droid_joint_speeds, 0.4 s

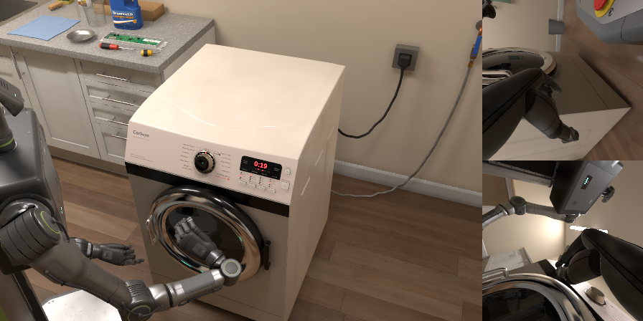R joints 23 0 64 109 -112 -134, 490 1 719, -3 99 -16, -69 10 71, 0, tips 17 49 147, 25 62 149, 5 60 148, -15 62 145, -33 64 130. L joints -23 4 59 -29 30 -33, 299 321 303, 64 42 -65, -62 77 -12, 67, tips 18 2 148, 17 -114 149, 7 -52 88, -12 -48 79, -25 -47 71. Torso joints 610. Camera 284 -1180 1967, 27 73 -62, 93 -37 -3

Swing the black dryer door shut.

[0.00, 0.00, 0.00, 0.00, 0.00, 0.00, 1.00, 0.000, 0.000, 0.000, 0.000, 0.000, 0.000, 0.000, 0.000, 0.000, 0.000, 0.000, 0.000, 0.000, 0.000, 0.000, 0.00, 0.00, 0.00, 0.00, 0.00, 0.00, 0.41, 0.000, 0.000, 0.000, 0.000, 0.000, 0.000, 0.000, 0.000, 0.000, 0.000, 0.000, 0.000, 0.000, 0.000, 0.000, 0.000]
